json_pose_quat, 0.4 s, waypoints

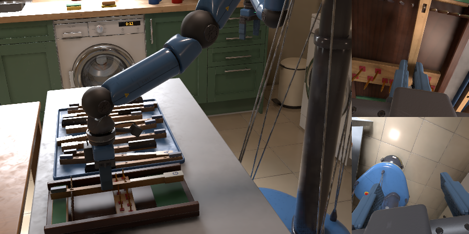R 221 -519 175, 0 0 -100, -48 -88 0, 94. L 417 623 59, 0 0 -100, 51 -86 0, 12. Base. Camera -27 1421 658, 27 -86 -42, -96 -29 -2
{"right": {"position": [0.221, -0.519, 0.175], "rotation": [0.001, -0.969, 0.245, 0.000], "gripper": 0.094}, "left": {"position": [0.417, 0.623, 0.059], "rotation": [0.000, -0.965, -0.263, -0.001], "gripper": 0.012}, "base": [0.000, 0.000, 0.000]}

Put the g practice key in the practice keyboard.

{"left": {"position": [0.417, 0.622, 0.055], "gripper": 0.027}}
